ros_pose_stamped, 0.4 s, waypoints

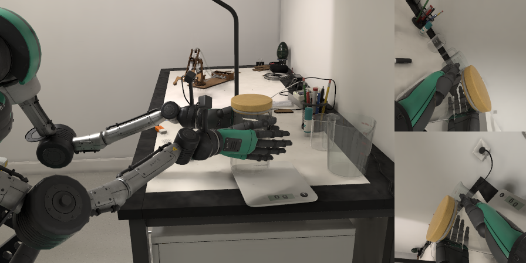R 646 225 156, 31 95 0, 92 -30 -24, 29, tips 57 103 74, 27 141 100, 5 153 102, -17 145 98, -40 121 87. L 653 199 161, 58 -81 0, -79 -57 24, 28, tips 53 -104 74, 27 -143 97, 4 -151 105, -18 -145 97, -39 -122 85. Camera 511 -743 503, 0 94 -35, 100 -2 -4
right_pose: {position: {x: 0.6461, y: 0.2251, z: 0.1556}, orientation: {x: -0.618, y: -0.343, z: -0.519, w: 0.480}}
right_gripper: {position: 0.0288}
right_thumb: {thumb_x: 0.0572, thumb_y: 0.1034, thumb_z: 0.0742}
right_index: {index_x: 0.0268, index_y: 0.1411, index_z: 0.1001}
right_middle: {middle_x: 0.0048, middle_y: 0.1533, middle_z: 0.1021}
right_ring: {ring_x: -0.0175, ring_y: 0.1448, ring_z: 0.0977}
right_little: {little_x: -0.0398, little_y: 0.1215, little_z: 0.0866}
left_pose: {position: {x: 0.6526, y: 0.1987, z: 0.1611}, orientation: {x: 0.663, y: -0.246, z: 0.586, w: 0.395}}
left_gripper: {position: 0.0279}
left_thumb: {thumb_x: 0.0532, thumb_y: -0.1042, thumb_z: 0.0744}
left_index: {index_x: 0.0265, index_y: -0.1434, index_z: 0.0967}
left_middle: {middle_x: 0.0044, middle_y: -0.1508, middle_z: 0.1055}
left_ring: {ring_x: -0.0179, ring_y: -0.1452, ring_z: 0.0974}
left_little: {little_x: -0.0389, little_y: -0.1223, little_z: 0.0853}

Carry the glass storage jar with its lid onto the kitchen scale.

right_pose: {position: {x: 0.6798, y: 0.2243, z: 0.1380}, orientation: {x: -0.618, y: -0.346, z: -0.517, w: 0.481}}
right_gripper: {position: 0.0303}
right_thumb: {thumb_x: 0.0550, thumb_y: 0.1022, thumb_z: 0.0773}
right_index: {index_x: 0.0271, index_y: 0.1435, index_z: 0.0969}
right_ring: {ring_x: -0.0176, ring_y: 0.1441, ring_z: 0.0975}
right_little: {little_x: -0.0387, little_y: 0.1214, little_z: 0.0867}
left_pose: {position: {x: 0.6902, y: 0.1851, z: 0.1427}, orientation: {x: 0.665, y: -0.245, z: 0.586, w: 0.393}}
left_gripper: {position: 0.0296}
left_thumb: {thumb_x: 0.0545, thumb_y: -0.1032, thumb_z: 0.0755}
left_index: {index_x: 0.0265, index_y: -0.1435, index_z: 0.0966}
left_middle: {middle_x: 0.0044, middle_y: -0.1539, middle_z: 0.1009}
left_ring: {ring_x: -0.0179, ring_y: -0.1446, ring_z: 0.0969}
left_little: {little_x: -0.0389, little_y: -0.1183, little_z: 0.0893}
